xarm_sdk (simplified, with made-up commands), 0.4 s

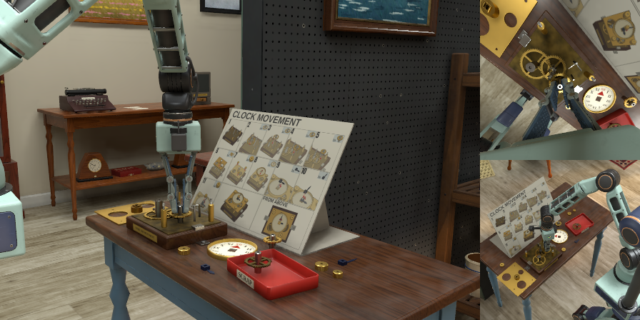R 475 149 80, 1 0 -100, 90 -43 1, 12. Base. Camera -32 -847 395, 55 81 -19, 83 -56 1
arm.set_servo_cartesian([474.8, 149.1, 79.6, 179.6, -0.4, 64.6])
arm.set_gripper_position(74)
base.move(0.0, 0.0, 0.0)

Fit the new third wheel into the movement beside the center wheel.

arm.set_servo_cartesian([474.1, 148.4, 77.6, 179.6, -0.5, 64.5])
arm.set_gripper_position(142)
base.move(-0.1, -0.1, 0.0)
